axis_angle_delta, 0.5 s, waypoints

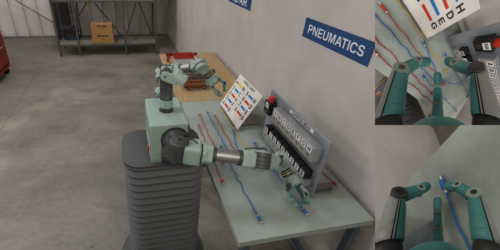R 676 -314 48, 32 -70 -64, -27 58 -77, 31, tips 0 -24 147, 20 12 146, -20 12 146. L 448 431 329, 62 0 -79, 79 0 62, 31, tips 0 24 146, 20 -12 147, -20 -11 146. Base. Camera -142 -1183 1112, 19 83 -52, 98 -20 4

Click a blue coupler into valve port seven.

right position: 0.8 -1.7 -2.7; rotation: -0.01 -0.75 0.66 0.7; gripper: 2.3; thumb: 0.0 0.4 -0.1; index: -0.3 -0.2 0.0; middle: 0.3 -0.2 0.0
left position: 0.0 0.0 0.0; gripper: 3.1; thumb: 0.0 -0.1 0.0; index: 0.0 0.0 0.0; middle: 0.0 0.0 0.1
base: 0.0 0.0 0.0
